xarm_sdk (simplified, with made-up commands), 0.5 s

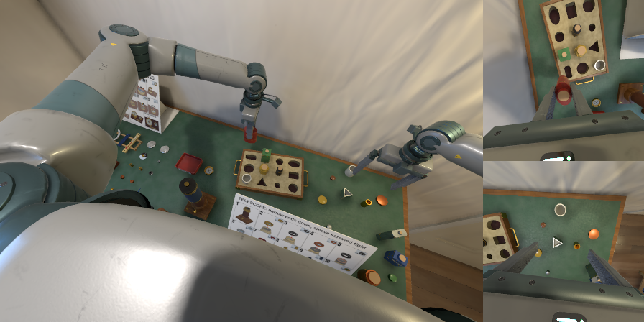R 556 -361 179, 0 0 -100, -14 -99 0, 128. L 597 151 196, 0 0 -100, -100 -5 0, 37. Base. Camera 119 21 813, 46 17 -87, 34 -94 0
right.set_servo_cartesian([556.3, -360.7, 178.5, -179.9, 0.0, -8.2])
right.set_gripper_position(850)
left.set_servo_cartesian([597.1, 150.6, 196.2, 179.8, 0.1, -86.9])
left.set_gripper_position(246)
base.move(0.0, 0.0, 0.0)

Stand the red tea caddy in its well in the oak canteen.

right.set_servo_cartesian([556.1, -360.9, 178.4, -179.9, 0.0, -8.2])
left.set_servo_cartesian([605.0, 6.7, 191.6, 180.1, 0.2, -83.6])
left.set_gripper_position(180)
base.move(0.0, 0.1, 0.0)
